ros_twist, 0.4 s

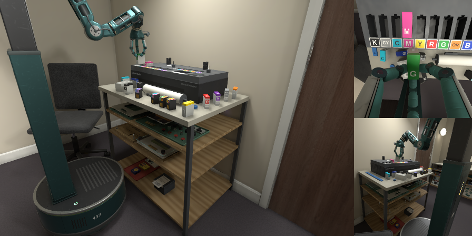R 481 32 1017, 5 6 -100, -37 -92 -7, 22, tips 0 -19 152, 18 10 152, -16 9 152. Base. Camera -142 -1149 1107, 58 71 -38, 78 -63 2

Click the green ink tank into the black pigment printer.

twist: {linear: {x: 0.163, y: -0.151, z: 0.032}, angular: {x: 0.09, y: -0.10, z: -0.04}}
gripper: {position: 0.008}
thumb: {thumb_x: 0.000, thumb_y: 0.000, thumb_z: 0.000}
index: {index_x: 0.000, index_y: 0.000, index_z: 0.000}
middle: {middle_x: 0.000, middle_y: 0.000, middle_z: 0.000}
cmd_vel: {linear: {x: 0.000, y: 0.000}, angular: {z: 0.000}}
